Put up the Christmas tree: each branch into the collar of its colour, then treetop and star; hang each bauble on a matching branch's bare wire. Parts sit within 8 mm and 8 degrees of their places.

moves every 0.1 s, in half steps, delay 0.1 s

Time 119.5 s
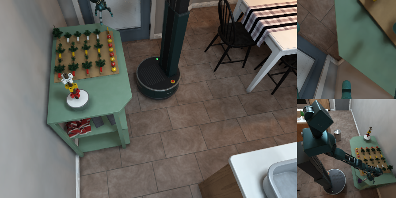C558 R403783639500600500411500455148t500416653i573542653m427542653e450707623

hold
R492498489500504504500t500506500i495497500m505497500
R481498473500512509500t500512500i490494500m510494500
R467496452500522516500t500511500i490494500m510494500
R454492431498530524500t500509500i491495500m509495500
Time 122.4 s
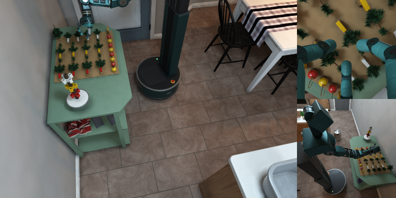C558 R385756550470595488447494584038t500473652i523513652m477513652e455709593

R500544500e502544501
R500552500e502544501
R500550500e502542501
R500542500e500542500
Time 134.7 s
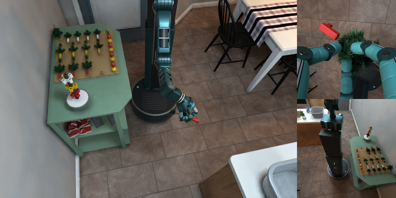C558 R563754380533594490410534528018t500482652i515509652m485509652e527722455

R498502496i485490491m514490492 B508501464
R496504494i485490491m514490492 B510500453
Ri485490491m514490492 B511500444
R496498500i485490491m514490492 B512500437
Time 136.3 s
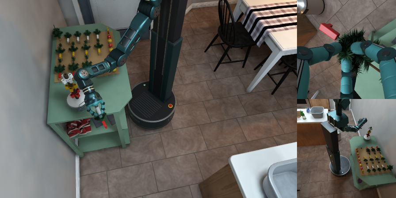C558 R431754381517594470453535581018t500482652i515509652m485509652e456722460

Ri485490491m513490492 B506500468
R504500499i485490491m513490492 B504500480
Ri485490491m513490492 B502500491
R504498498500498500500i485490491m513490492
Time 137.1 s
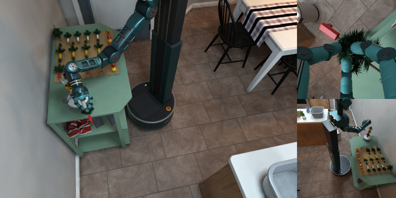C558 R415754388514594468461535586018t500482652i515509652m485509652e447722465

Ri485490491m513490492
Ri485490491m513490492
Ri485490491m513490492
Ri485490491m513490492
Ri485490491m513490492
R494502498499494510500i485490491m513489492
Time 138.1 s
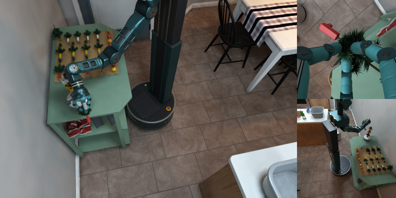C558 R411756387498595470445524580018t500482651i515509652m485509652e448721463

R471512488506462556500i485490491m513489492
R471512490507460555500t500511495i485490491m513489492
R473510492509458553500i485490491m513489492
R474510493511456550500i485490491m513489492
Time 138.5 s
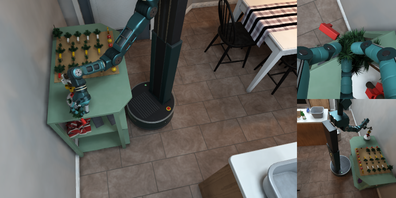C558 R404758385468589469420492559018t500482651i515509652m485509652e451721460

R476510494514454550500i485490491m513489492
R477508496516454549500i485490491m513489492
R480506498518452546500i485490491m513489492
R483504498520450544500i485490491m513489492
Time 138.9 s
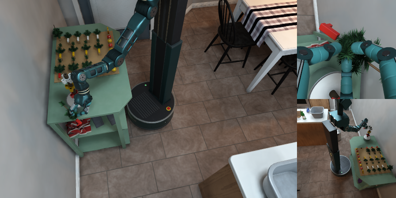C558 R398760383448577463415455527018t500482651i515509652m485509652e454722459

R484504499522450541500i485490491m513489492
R484502499524450540500i485490491m513489492
R487500499525450538500i485490491m513489492
R490500502528448535500i485490491m513489492
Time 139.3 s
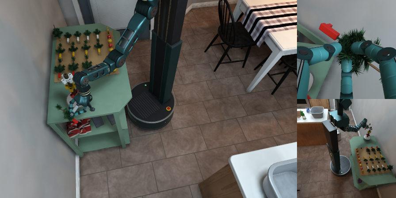C558 R394760383441567454431429486018t500482651i515509652m485509652e456723458

R492498503530448532500i485490491m513489492
R493496507532448531500i485490491m513489492
R496498510534450528500i485490491m513489492
R498498511537450528500i485490491m513489492
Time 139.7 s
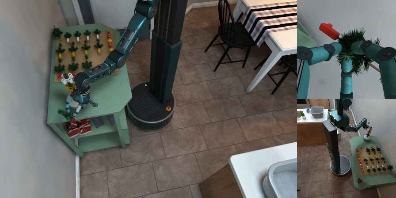C558 R393760384446564446462424447018t500482651i515509652m485509652e457723457

R499496513540450525500i485490491m513489492
R504496517541450520500i485490491m513489492
R504494520542450519500i485490491m513489492
R507492522546452517500i485490491m513489492
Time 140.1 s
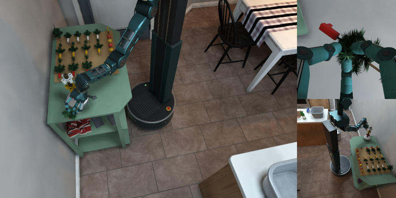C558 R393760387455572447500441419018t500482651i515509652m485509652e458722456

R510490525548452516500i485490491m513489492
R510488528549454511500i485490491m513489492
R513488530550456510500i485490491m513489492
R518486534553458507500i485490491m513489492
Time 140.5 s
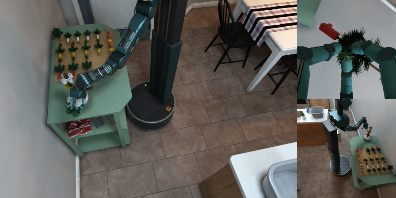C558 R395757394463584461536475410018t500482651i515509652m485509652e459720453

R521488537554460505500i485490491m513489492
R522486538557460502500i485490491m513489492
R525486538558462501500i485490491m513489492
R524486543557466500500i485490491m513489492
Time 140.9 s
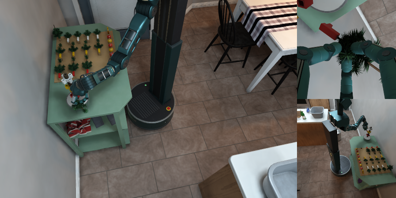C558 R400755403469594488563512423018t500482651i515509652m485509652e462719451

R522488544555472495500i485490491m513489492
R517490542545480495500i485490491m513489492
R509494532532488494500i485490491m513489492
R503498521518494495500i485490491m513489492
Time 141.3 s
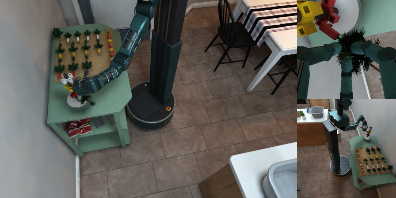C558 R404752412471594517576534445018t500482651i515509652m485509652e465719449

Ri485490491m513489492
Ri485490491m513489492
Ri485490491m513489492
Ri485490491m513489492
R500504500497500500500i485490491m513489492
R499510501497498500500i485490491m513489492
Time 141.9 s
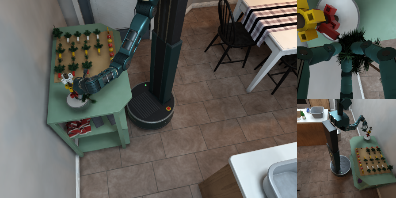C558 R404752414472594522578535448018t500482651i515509652m485509652e465719449

R499514501i485490491m513489492
R500516500i485490491m513489492
R500518500i485489491m513489492
R501522499500500503500i485489491m512489492
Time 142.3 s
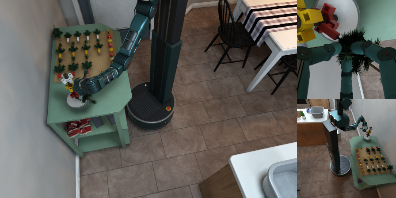C558 R404755414472594520578535448018t500482651i515509652m485509652e465721450

R501524499502500504500i485489491m512489492
R501522499i485489491m513489492
R501514499i485489491m513489493
R501506501i485489491m512489493
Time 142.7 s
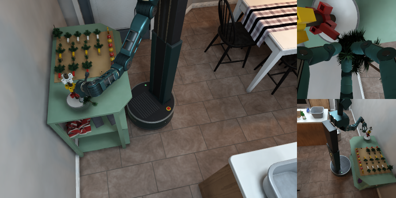C558 R404760414470593521578537449018t500482651i515509652m485509652e466722450

R501502501i485489491m513489492
Ri485489491m513488492
Rt500510495i487491492m511490493
Rt500504498i495496497m505496497
Rt500499500i501500500m499500500
Rt500499500
Rt500498500i501501500m499501500
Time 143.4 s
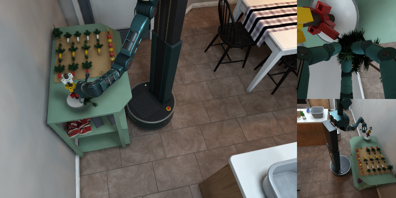C558 R404761414470593521578537449021t500481652i516509653m484509652e467722450

Rm499501500
hold
R501492499
R504482496t500501500
R509470492t500500501i502501500m499501500
R512464492
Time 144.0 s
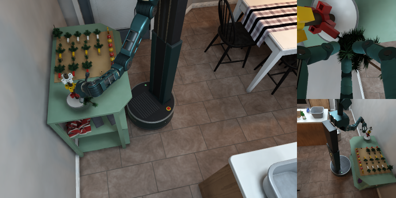C558 R405759414470593521578537449024t500479652i517510652m482510652e467722450

R512466492t500499500i502501500
R508474494t500499500
R504486496
R501496499t500499500
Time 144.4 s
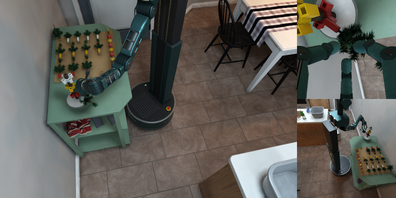C558 R407752412470593521578537449026t500479652i519511652m481511652e467720448

hold
hold
R505498521504504496500t500496500i504502500m496502500
R513500546508506488500t500495500i505503500m495503500
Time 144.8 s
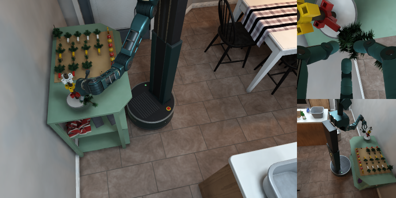C558 R408751412471593522578536449027t500478652i519511652m481511652e467720448

R511504572510504480500
R504510589513500474500
R490520598508496470500
R480528600501496472500
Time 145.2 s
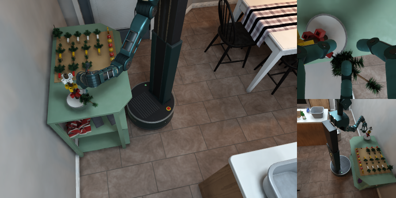C558 R410753429486595529582527450038t500473652i524514653m476514653e465726454

R470534599495502479500
R465536597491510486500
R463536596487520494500
R463536596486530501500
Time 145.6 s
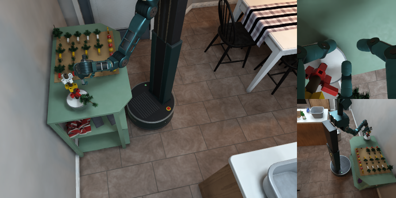C558 R403760451501597524583513446038t500473652i524514653m476514653e459735468

R464534594486538506500
R466534595486542509500
R469532598486542509500
R472530598486540509500
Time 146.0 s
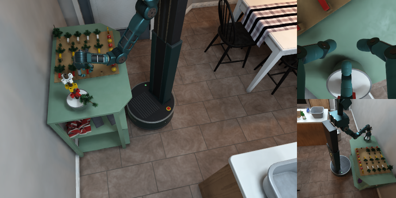C558 R396768471502599512563508423038t500473652i524514653m476514653e456741482

R475528601488536511500
R478526600489532512500
R480524597491526513500
R481522588494520513500
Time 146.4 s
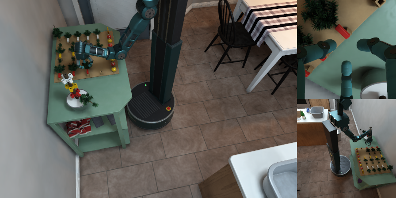C558 R390774493496600503540504409038t500473652i524514653m476514653e455745495

R487518566496516510500
R491512543499510507500
R496504520
R500502506501502501500
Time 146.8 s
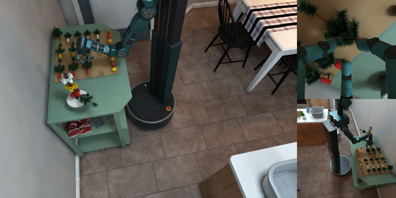C558 R387778506489599500530504405038t500473652i524514653m476514653e457748502

hold
hold
R497518497
R494538498499498499500
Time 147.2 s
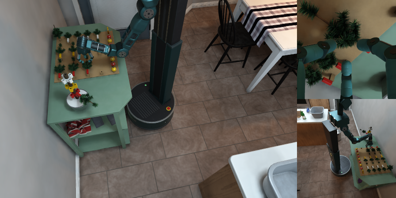C558 R387778506489599501530504405038t500473652i524514653m476514653e458748503

R496544499
R496538499
R497528500
R497518500
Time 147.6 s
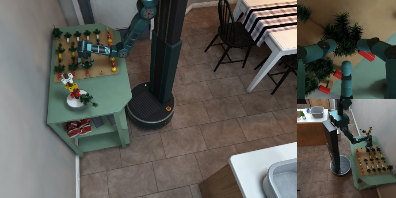C558 R386787506490599500531503405038t500473652i524514653m476514653e459749503

R499510501
R500504500
hold
Rt500502500i498499500m503499500
Rt500505500i496498500m504497500
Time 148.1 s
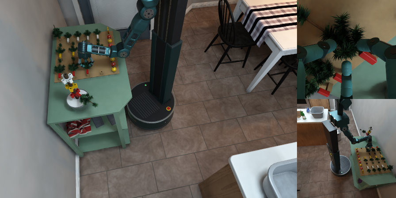C558 R386789506490599500531503405038t500473652i524514652m476514653e459749503

hold
Rt500505500i496498500m505497500
Rt500504500i496497500m505497500
Rt500504500i495497500m505497500
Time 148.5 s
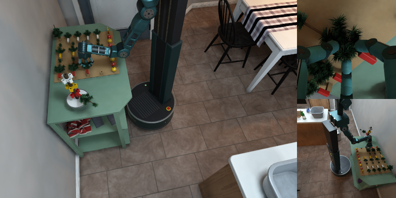C558 R386789506490599500531503405029t500478652i521512653m480511653e459749503

Rt500499500i495497500m500500499
Rt500499500i495497500
Ri498499500
Rt500506498i494497497m508495497
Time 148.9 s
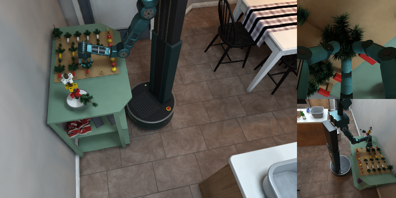C558 R386789506490599500531503405024t500479653i516509653m482510652e459749503

Rt500511496i489493493m514492494
Rt500512495i487492492m516491493
Rt500509496i490494494m512493495
R501496499504500501500
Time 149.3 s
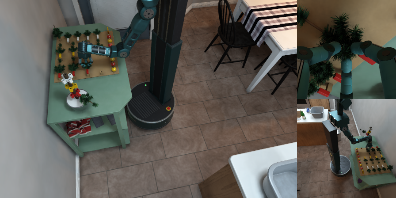C558 R386789506490599500531503405019t500481652i514508652m484509652e460749503

R501492496506500502500
R501492496506500502500m512493494
R500490497507500501500
R501486499
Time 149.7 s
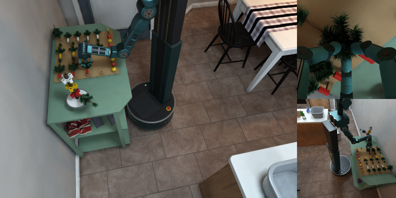C558 R386788505488599503531507405019t500481652i514508652m484509652e460749502

R501480499503500500500
R500474500
R500470500
R500468500
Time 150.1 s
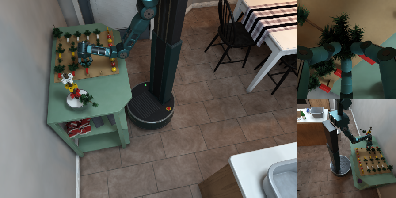C558 R386784505488599506531510405019t500481652i514508652m484509652e459749501

R500470500
R500482500i491495495m513493493
hold
hold
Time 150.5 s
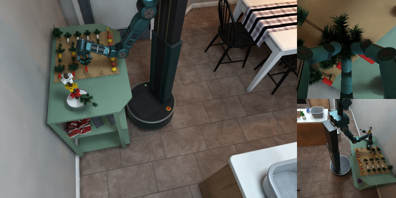C558 R386778505488599506531510405019t500481652i514508652m484509652e457748501

hold
R509494484495504509500
R518488468488508516500
R530482449482510524500
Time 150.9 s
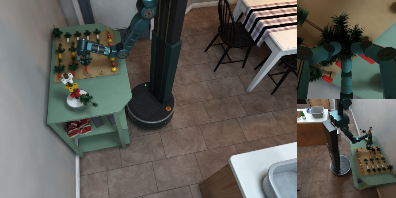C558 R387777503484599504528508404019t500481652i514508652m484509652e458748501

R537476434475512531500
R545472428469514534500
R548468428467512535500t500510496i490494495m515492492
R551466430464510532500t500511495i488493494m517492491
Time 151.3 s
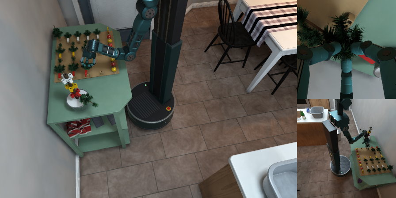C558 R395771488461591487519495402019t500481652i514508652m484509652e470754500

R553466432462506528500t500513494i487492493m518491490
R553464435460504524500i487492493m518491490
R555462439460502521500i487492493m518491490
R554462446461502516500m518491490
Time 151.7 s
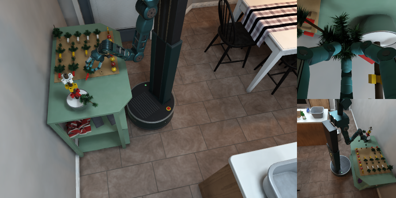C558 R406763473442574466518470406019t500481652i514508652m484509652e483758502

R547466453465500512500
R535476464474498509500m518491489
R523484477482498505500t500510496i490493495m516492492
R511492488t500508496i492495496m514494493
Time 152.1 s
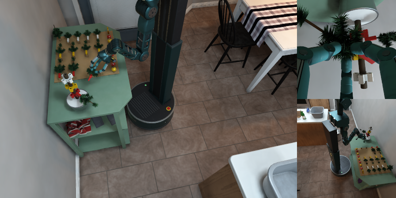C558 R416756463436559451521452415019t500481652i514508652m484509652e492760506

Ri492495496m514494493
Ri492495496m514494493
R499500501i492495496m514494493
Ri492495496m514494493
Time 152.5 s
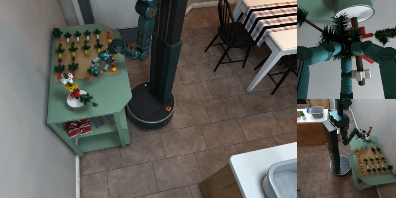C558 R416755462436558449521450416019t500481652i514508652m484509652e493760506

R500508500i492495496m514494493e501508501
R500522500i492495496m514494493e501522501
R500536500i492495496m514494493e501536501
R500546500m514494493e504542504
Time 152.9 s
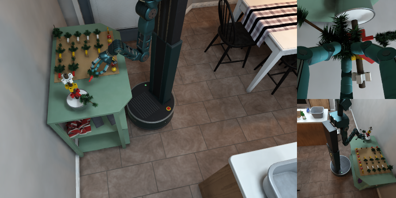C558 R416759462436558449521450416019t500481652i514508652m484509652e493762507

R500550500m514494493e507542507
R500544500m514494493e504540504
R500538500m514494493e501540501
R500536500m514494493e500540500
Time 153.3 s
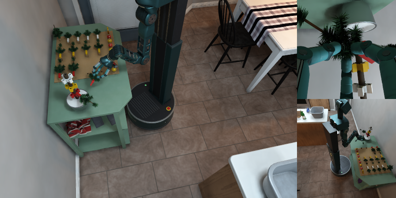C558 R416769462436558449521450416019t500481652i514508652m484509652e494771508

R500538500m514494493e500540500
R500538500i493494497m514494493e500540500
R500538500i493494497m514494493e500540500
R500536500i492494496m514494493e500540500
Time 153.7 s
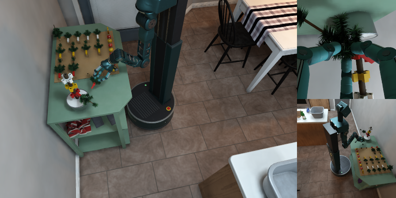C558 R416777462436558449521450416019t500481652i515508652m484509652e494779507

R500530500i492494496m514494493e496538496
R500516500i492494496m514494493e493530493
Ri492494496m514494493e496514496
Ri492494496m514494493
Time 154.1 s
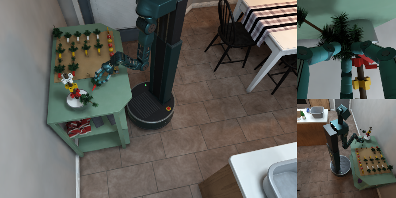C558 R416783462436557449521450416019t500481652i515508652m484509652e493787507

Ri492494496m515494493
Rt501508497i492494496m515494493
Rt501508497i492494496m514494493
R492498500493506499500t501508497i492494496m514494493
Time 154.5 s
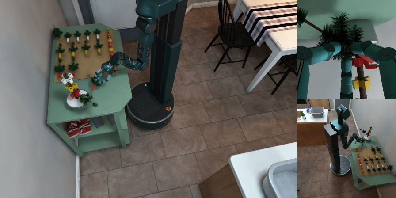C558 R416782462436557449521450416019t500481652i515508652m484509652e493787506

R479492500483514498500i492494496m514494493
R456480498476524500500i492494496m514494493
R432468498472528504500i492494496m514494493
R415460496471526506500i492494496m514494493
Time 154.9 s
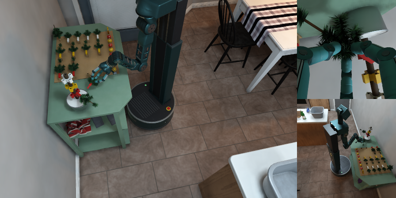C558 R409779462429550451511439422019t500481652i515508652m484509652e490787505

R410454490469520505500i492494496m514494493
R411450483463516499500i492494496m514494493
R413446474456514493500t501510496i491493495m516494492
R420442469448512486500t501509496i491493495m515494492
